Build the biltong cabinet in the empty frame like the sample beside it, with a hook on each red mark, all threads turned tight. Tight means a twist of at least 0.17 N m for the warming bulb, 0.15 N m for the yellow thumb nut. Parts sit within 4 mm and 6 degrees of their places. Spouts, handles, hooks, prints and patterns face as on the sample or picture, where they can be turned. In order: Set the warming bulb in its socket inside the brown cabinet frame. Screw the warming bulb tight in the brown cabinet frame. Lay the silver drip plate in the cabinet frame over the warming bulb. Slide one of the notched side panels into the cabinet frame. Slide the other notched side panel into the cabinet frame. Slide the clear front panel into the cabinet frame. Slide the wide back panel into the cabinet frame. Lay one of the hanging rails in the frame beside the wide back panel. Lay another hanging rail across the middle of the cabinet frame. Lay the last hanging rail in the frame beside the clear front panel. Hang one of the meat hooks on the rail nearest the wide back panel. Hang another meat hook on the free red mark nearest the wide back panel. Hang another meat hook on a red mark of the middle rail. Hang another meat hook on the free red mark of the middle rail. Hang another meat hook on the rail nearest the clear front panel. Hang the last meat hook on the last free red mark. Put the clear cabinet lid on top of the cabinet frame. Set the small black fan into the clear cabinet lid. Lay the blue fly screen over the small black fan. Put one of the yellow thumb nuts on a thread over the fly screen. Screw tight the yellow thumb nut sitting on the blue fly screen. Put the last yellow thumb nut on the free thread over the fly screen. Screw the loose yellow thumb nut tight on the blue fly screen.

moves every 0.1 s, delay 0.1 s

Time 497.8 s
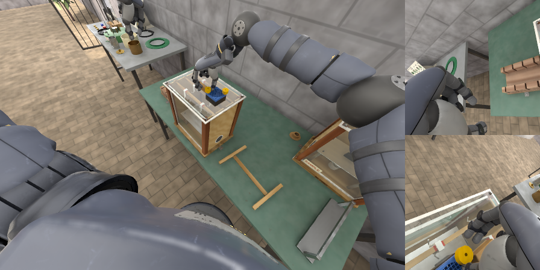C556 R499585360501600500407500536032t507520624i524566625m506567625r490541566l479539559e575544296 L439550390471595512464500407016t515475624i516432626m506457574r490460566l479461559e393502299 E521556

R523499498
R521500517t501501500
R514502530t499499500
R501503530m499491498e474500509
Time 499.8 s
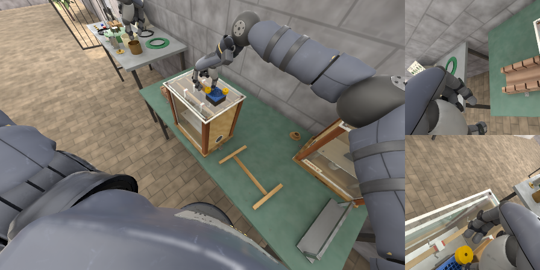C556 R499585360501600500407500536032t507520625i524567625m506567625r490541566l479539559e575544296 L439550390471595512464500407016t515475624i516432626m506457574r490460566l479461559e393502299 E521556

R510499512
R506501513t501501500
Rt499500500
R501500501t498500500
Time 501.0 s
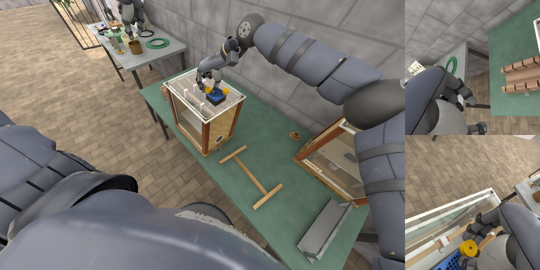C556 R502585361500600500407500535020t515526624i524561626m506561626r490541566l479539559e577545296 L439549390471595512464500407016t515475624i516432626m506457574r490460566l479461559e393502299 E521556

R501500500500510500500t503527491i497488495m499489494r500500497l500500497e506491497
R501500500500519500500t503531488i497485494m499486493
R501499500500528500500t502521493i498489496m499491496r500500497l501500497
R500499501500535500500t502519494r500500497
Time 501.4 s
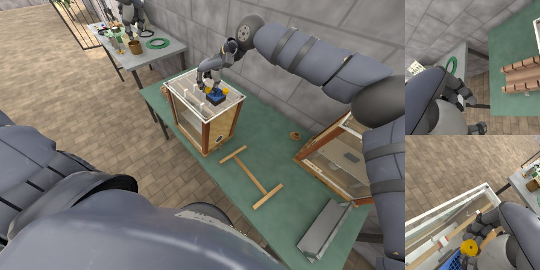C556 R502585361500600500413500549015t515530624i523560625m506559624r490540563l479539557e579542295 L439550390471595512464500407016t515475624i516432626m506457574r490460566l479461559e393502300 E521556

R500499501500538500500t502520493l501501498e498466494
R501499500500538500500t502524491i498487495m500490495r500500497l500500498
R501499500500539500500t502520493i498489496m500492496l500500498
R500499500500539500500m500491496r500501497l500500498
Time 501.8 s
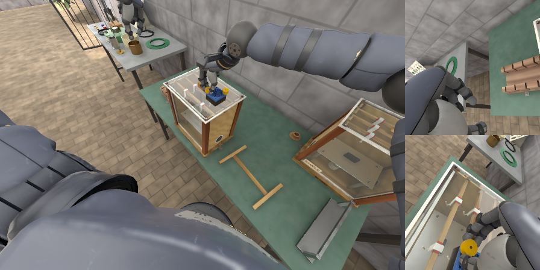C556 R502585361500600500449500586015t515530624i524560625m505559624r490540560l479540554e579529292 L439549390471595512464501407016t515475624i516432626m506457574r490460566l479461559e393502300 E521556

R500499500500539500500l500501498e475487503
R501499500500539500500e476506509
R500499500500538500500r499501498l500501499e478524513
R501499500500536500500t502520493l500501499e479531513
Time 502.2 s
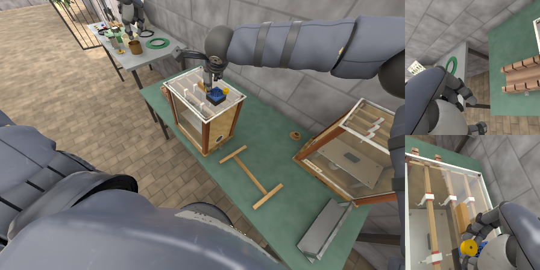C556 R503585361500600500505500600015t515530624i524560625m506560624r490541557l479541552e570525294 L439549390471595512464500407016t515475624i516432626m506457574r490460566l479461559e393502300 E521556

R501499500500529500500t502524491i498487495m500490495r500501499e480527510
R500499500500520500500t502525491m500489495r500502499
R500499500500510500500t502522493i498488496m500490496
Rt503521493i497489496m500491496
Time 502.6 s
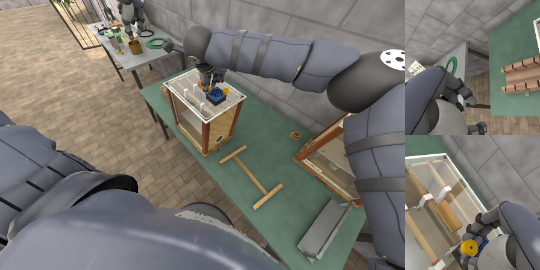C556 R503585361500600500546500589015t513530624i524559625m506560624r490542556l478542551e562535298 L439549390471595512464500407016t515475624i516432626m506457574r490460566l479461559e393502299 E521556

Rt504521493
hold
Rt504521493i498490496
hold
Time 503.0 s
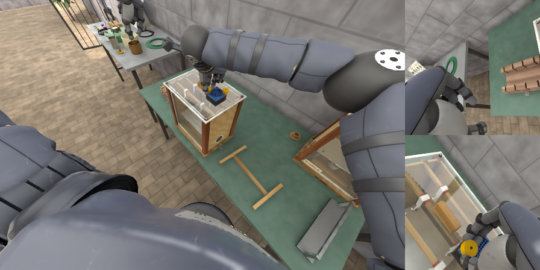C556 R503585361500600500548500588015t513529624i523559625m506560625r490543556l478542551e561535298 L439549390471595512464500407016t515475624i516432626m506457574r490460566l479461559e393502299 E521556

R501499498
hold
Ri498488496
Rt503520494i498489496
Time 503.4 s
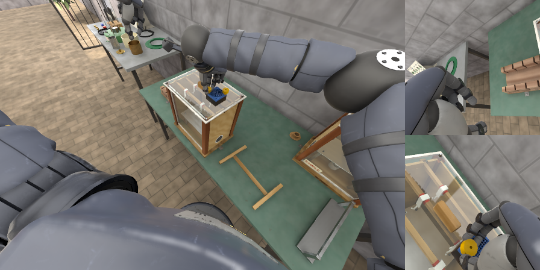C556 R503585361500600500548500588015t514530624i524560625m506560625r490543556l478542551e561535298 L439549390471595512464500407016t515475624i516432626m506457574r490460566l479461559e393502299 E521556

hold
R500498499t502518494i498490496m499492496
R500498499500502500500t501508498i499495499m500496499
R500499499500504500500t500499500i500501500m500501500
R500499499500505500500t500498500i500502500m500502500
R500499499500506500500t500497500i500503500m500503500
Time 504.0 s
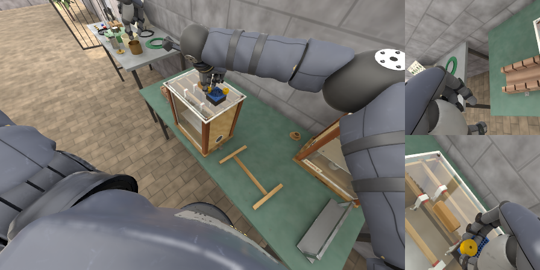C556 R503585361500600500550500586017t515529624i524561626m506561625r490543556l478542551e561535298 L439549390471595512464500407016t515475624i516432626m506457574r490460566l479461559e393502299 E521556

R500499499500506500500t500497500i500503500m500503500
R500500499500505500500
R500500500500503500500t500500499
R501500500t500501500i499502500m500502500r500499502l500499502
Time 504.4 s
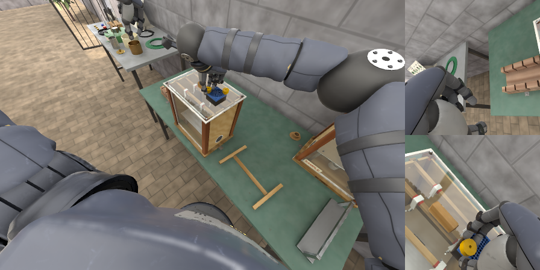C556 R503585360500600500557500582024t514526624i525565626m506564625r490543556l478542551e558535299 L439549390471595512464500407016t515475624i516432626m506457574r490460566l479461559e393502299 E521556

R501500500500501500500m500502500r500498506l501497503
Rm500502500r500498504l501498505
Ri500501500r500497504l500499503
R493500506r500498504l500500502
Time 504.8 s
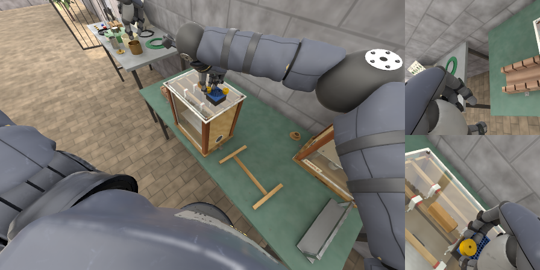C556 R503585361500600500559500581025t514526624i524566626m506566625r490541560l479539554e558535299 L439549390471595512464500407016t515475624i516432626m506457574r490460566l479461559e393502299 E521556

R484500515l500500502
R483500506t501500500
R488500487r500500502l501500502
R504499476
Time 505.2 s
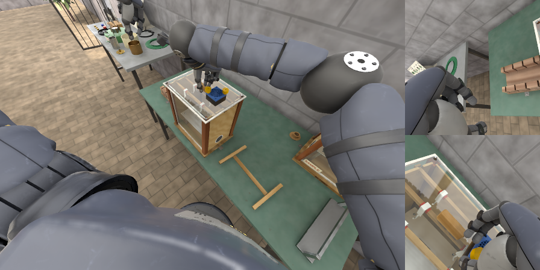C556 R498585364500600500559500581026t515526624i524567626m506567625r490539564l478539557e551536299 L439549390471595512464500407016t515475624i516432626m506457574r490460566l479461559e393502299 E521556

R521499476r500501501l500500502
R530500485m498491498r500501501
R528500498m499488497l500500501
R515500513i498492498m500496499
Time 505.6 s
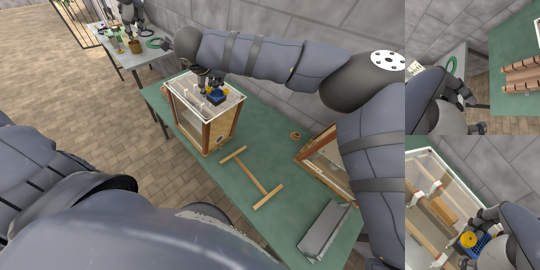C556 R503585356500600501558500581030t515526624i526574627m506569626r490540566l478539559e561535298 L439550390471595512464500407016t515475624i516432626m506457574r490460566l479461559e393502299 E521556

R497500525i499498499m500501500
R481501523e471499503
R471500514
R472500498t512505501
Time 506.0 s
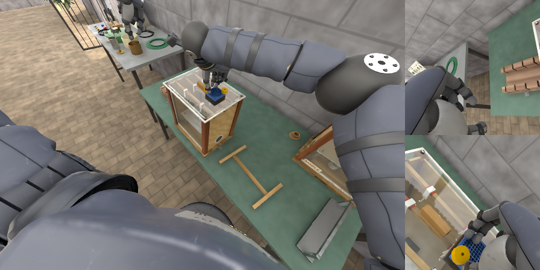C556 R504585364500600499559501581030t505522624i523566625m506567625r490540566l479539559e557536299 L439549390471595512464501407016t515475624i516432626m506457574r490460566l479461559e392502300 E521556

R482500484t513509500
R502500476t503503500
R521499475t499500500
R530500485m499491498
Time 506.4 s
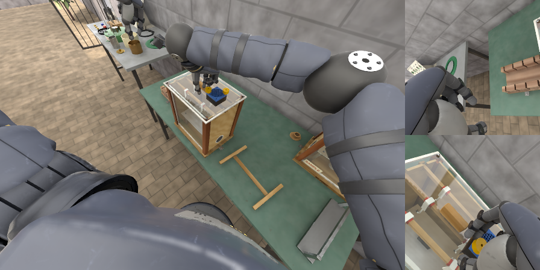C556 R498585359500600501558500581028t517527624i523567625m508575627r490540566l479539559e555536298 L439550390471595512464500407016t515475624i516432626m506457574r490460566l479461559e394502299 E521556

R532500498i499500500m498486497 L504497496
R524500511i497495500m499489497e508500499
R502499522i499497500m500499500e485499502 L504497498
R481500523i500499500m500502501
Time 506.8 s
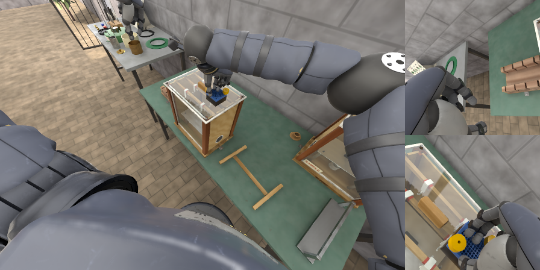C556 R507585359500600500558500581025t515527624i524568625m506565625r490540566l479539559e563536299 L439549390471595512464501407016t515475624i516432626m506457574r490460566l479461559e392502300 E521556

R467501514m500503501 L494503503
R469501498t510504500
R480500484t517508501
R502500485t504503500
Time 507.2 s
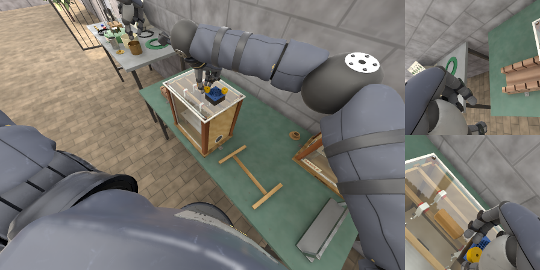C556 R498585364500600500558500581028t512524624i524567625m506567625r490540566l479539559e552537299 L439549390471595512464501407016t515475624i516432626m506457574r490460566l479461559e393502300 E521556

R520499495t500501500
R521500500t498499500m499495499
R510499500m500496499
Rm500499500
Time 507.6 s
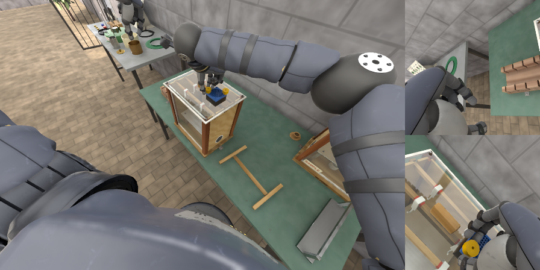C556 R502585361500600500559500581025t516527624i524567625m506568626r490540566l479539559e557537299 L439549390471595512464500407016t515475624i516432626m506457574r490460566l479461559e392502300 E521556

hold
Rm500501500
hold
R502500500
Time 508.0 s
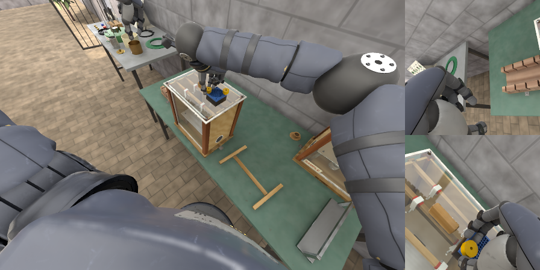C556 R503585361500600500559500581026t515526625i524567625m506567625r490540566l479539559e558537299 L439550390471595512464500407016t515475624i516432626m506457574r490460566l479461559e393502299 E521556

R502500500 L501499499
hold
hold
Rt500501500
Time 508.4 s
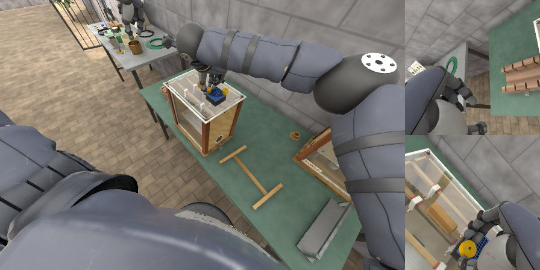C556 R503585361500600500559500581026t515526625i524567625m506567625r490540566l479539559e558537299 L439549390471595512464501407016t515475624i516432626m506457574r490460566l479461559e393502300 E521556

hold
R501500500500497500500t500502500
R500501499500489500500e511496498
R500502499500479500500t500502499
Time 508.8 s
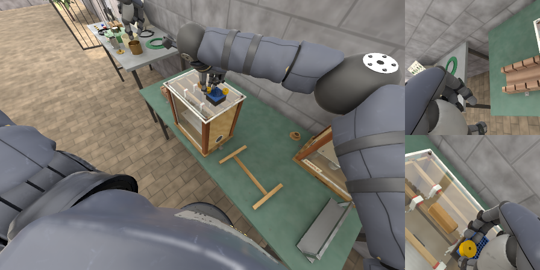C556 R503585361500600500556500583026t515526625i524567625m506567625r490540566l479539559e558537299 L439549390471595512464501407016t515475624i516432626m506457574r490460566l479461559e393502300 E521556

R501501499500468500500
R501500500500461500500
R501500500500457501500
R500500500500457501500e532509492
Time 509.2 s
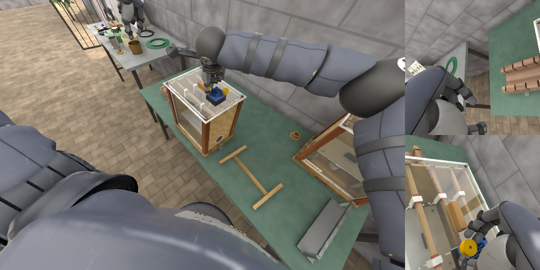C556 R503585361501600500510500600025t515527624i524567625m506567625r490540566l479539559e570537297 L439549390471595512464501407016t515475624i516432626m506457574r490460566l479461559e393502300 E521556

R500500500500457500500t499500500
R499499500500456500500
R499500500500456501500t500499501
R500500500500459501500
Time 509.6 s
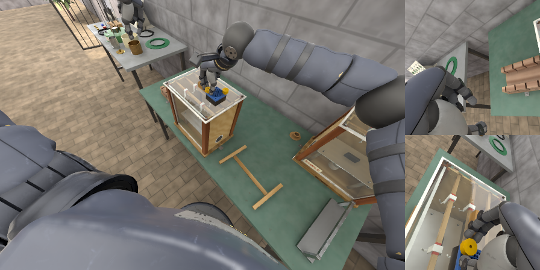C556 R502585361501600500448501585025t515527624i524567625m506567625r490540566l479539559e580542294 L439549390471595512464501407016t515475624i516432626m506457574r490460566l479461559e393502300 E521556

R500500500500468501500
R500500499501477500500
R499500499501488500500
hold
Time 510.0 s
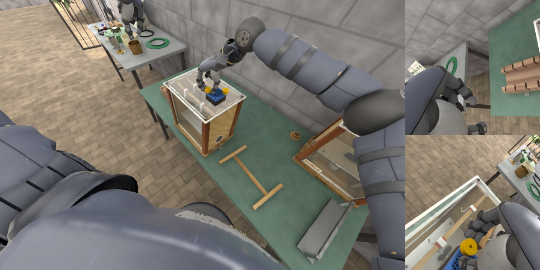C556 R502585361500600500417500556026t515526625i524567625m506567625r490540566l479539559e581549295 L439549390471595512464500407016t515475624i516432626m506457574r490460566l479461559e393502299 E521556

hold
R501500500
hold
hold
R500500500
hold
R499500500
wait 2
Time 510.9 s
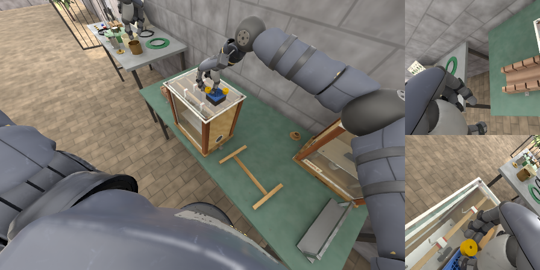C556 R502585361500600500417499555026t515526625i524567625m506567625r490540566l479539559e580550295 L439549390471595512464500407016t515475624i516432626m506457574r490460566l479461559e393502300 E521556

Rt500503500i500499500m500498500
R501500500499500499500t500507500i500495500m500495500
Rt500504500m500495500
R500500500500500500500t500501499i500495500m500495500
Ri500499500m500495500
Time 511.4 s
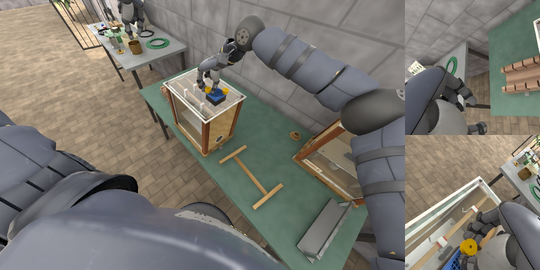C556 R502585361500600500417501555020t515528625i524563625m506563625r490540566l479539559e580550295 L439549390471595512464501407016t515475624i516432626m506457574r490460566l479461559e393502300 E521556

R500500500500501500500m500495500
R500500500500508500500t500503500i500499500m500499500
R500500499500517500500t501515496i499493498m500495497r500500499l500500499e505489498
R501500499500526500500t503526491i498488496m499490494r500500497l501500497
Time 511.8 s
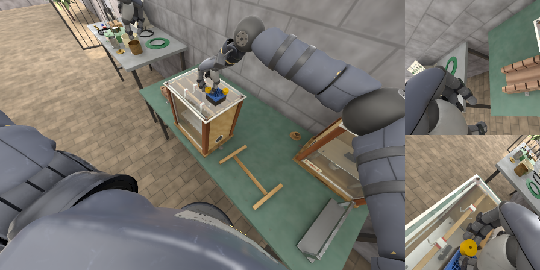C556 R502585361500600500421500562019t515527625i524562626m506560626r490540566l479539559e580549295 L439549390471595512464500407016t515475624i516432626m506457574r490460566l479461559e393502299 E521556

R500499499500534500500
R500499500500538500500i498488496m499488494r500500497l501501497
R500499501500539500500t509525491i498487495m499486493r500500497l501500497
R500499501500539500500t512528489i497485494m500485493r500500497l500500498e482482504
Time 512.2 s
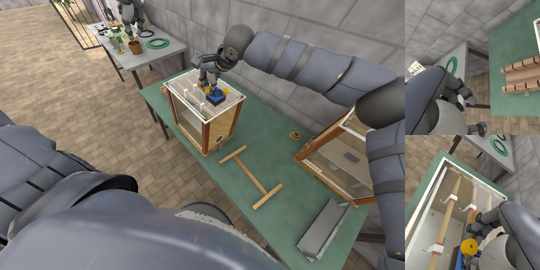C556 R502586361500600499460501592014t509531623i525560625m506560625r490540563l479540556e581543294 L439550390471595512464500407016t515475624i516432626m506457574r490460566l479461559e393502300 E521556

R500499501500539500500t513531488i496485494m500484493r500500497l500500498
R501499500500539500500t513531488i496487495r500500497l500500498
R501499500500539500500t514531487m499483491l500501498
R502499500500539500500t516530488m498482491r500501498l500501498e466493506
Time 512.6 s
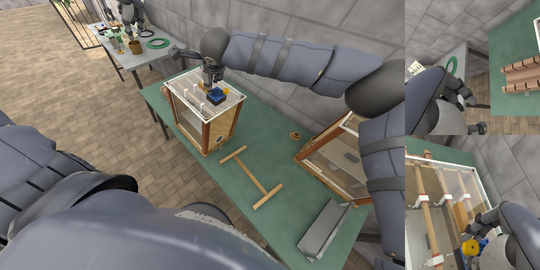C556 R502586361499600500516500599012t507532623i525558625m507562626r491540559l479540553e572537296 L439550390471595512464500407016t515475624i516432626m506457574r490460566l479461559e393502299 E521556

R502499499500538500500t518530487i496486494m497481490
R500499498500531500500
R498499499500522500500t519530487i496483493m501492496r499501499l500501499
R499499500499512500500i496482492m503495498
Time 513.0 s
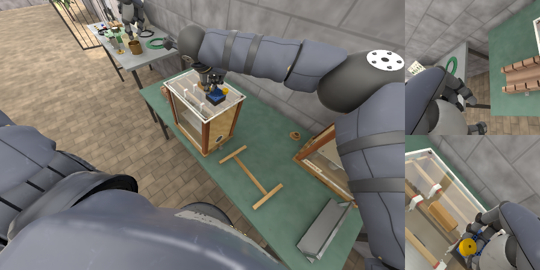C556 R503586361500600500561500580008t508534623i524560625m503553622r491541557l479541552e559535299 L439549390471595512464500407016t515475624i516432626m506457574r490460566l479461559e393502299 E521556

R499499500499505500500
Rt519530487i496481492m500492497r500501499
hold
R496500502500499500500i496479491m500498499r500502499
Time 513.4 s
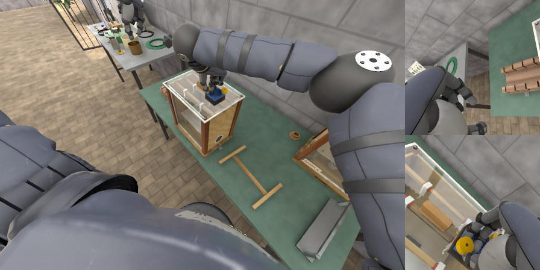C556 R503585360500600500567500574006t512534623i524561625m505549621r490542556l478541551e555536299 L439549390471595512464501407016t515475624i516432626m506457574r490460566l479461559e392502300 E521556

R498501501500500500500m500503501
hold
R498500502
Rt515526487i500480492m500496497
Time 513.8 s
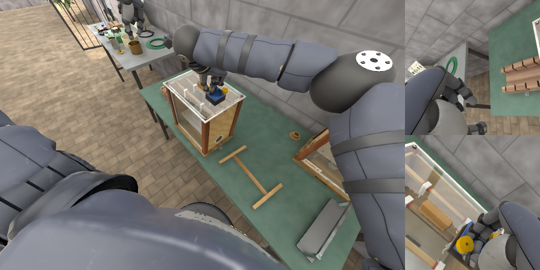C556 R504586360501600500567500574006t512535623i520562625m505550621r490543556l478541551e555536299 L439549390471595512464501407016t515475624i516432626m506457574r490460566l479461559e392502300 E521556

Rt512522491i500483494m500496498
R496500503500501501500t505508498i500494498m500499500
R495499504500502501500t499499500i498500500m500504502
R496499503500504501500t500498500i499502500m500506502
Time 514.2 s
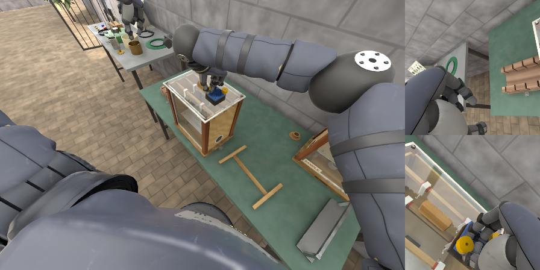C556 R503585360500600500568500573006t511534623i521563626m505548620r490543556l478541551e555536299 L439549390471595512464501407016t515475624i516432626m506457574r490460566l479461559e392502300 E521556

R496500502500505501500t502498500i499503500m500506502
R497500502500505500500t502497500i499504500m500507502 L500501501
R498500502500505500500t504494500i501506499m500514503r500499502l501498502
Rt505494501i502504500m501518505r500498506l501498505
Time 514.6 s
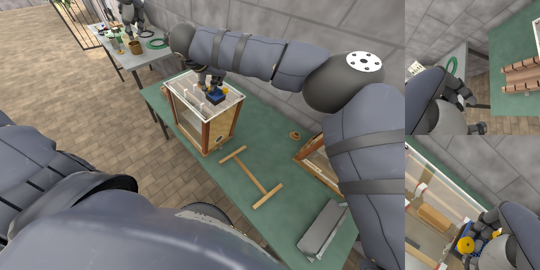C556 R503585360501600500574499567015t511530623i520567626m505553621r490543556l478541551e552536300 L439549390471595512464501407016t515475624i516432626m506457574r490460566l479461559e393502300 E521556

Rt503496501i503501500m502518504r500498504l500499504
Rt501499501i502498500m501507502r500497504l500499503
Rt500501500m500499500r500498504l500500502
Ri501498500
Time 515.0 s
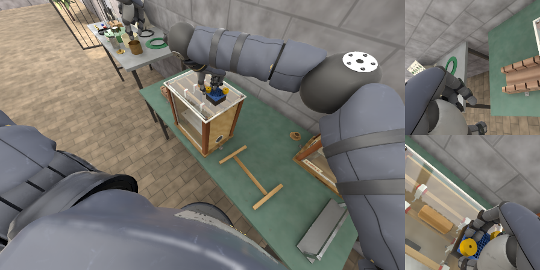C556 R503585361500600500575500566029t515525624i523568625m506571625r490540561l478539556e552536299 L439550390471595512464500407016t515475624i516432626m506457574r490460566l479461559e393502299 E521556

Rl500500502
Rr500500502l501499502
R499500500l500500502
Rr500501501
